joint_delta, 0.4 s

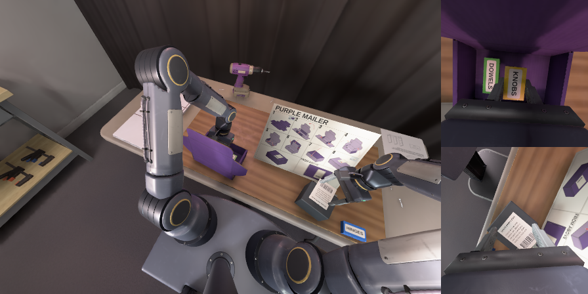R joints 3 19 -20 115 -2 50 45, 352 -293 158, -11 24 -97, 90 43 0, 75. L joints -4 42 -2 106 -25 52 17, 398 189 89, -26 3 -97, 12 99 0, 42. Torso joints 501. Base. Camera 36 26 760, 48 21 -85, 39 -92 0

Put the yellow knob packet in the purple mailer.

R666525448462562472383500 L505576485491485433516499 B500500500
